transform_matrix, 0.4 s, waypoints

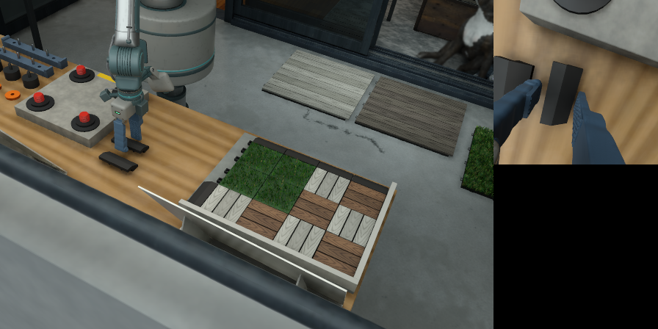R 432 390 23, -1 -1 -100, -94 -33 1, 53. Base. Camera 993 1304 919, -55 -47 -68, -71 70 8
matrix: 0.334 -0.942 -0.008 0.432 -0.943 -0.334 -0.006 0.390 0.003 0.010 -1.000 0.023; gripper: 0.053
base: 0.000 0.000 0.000

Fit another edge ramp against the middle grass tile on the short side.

matrix: 0.345 -0.939 -0.012 0.433 -0.939 -0.345 -0.004 0.391 -0.001 0.012 -1.000 0.017
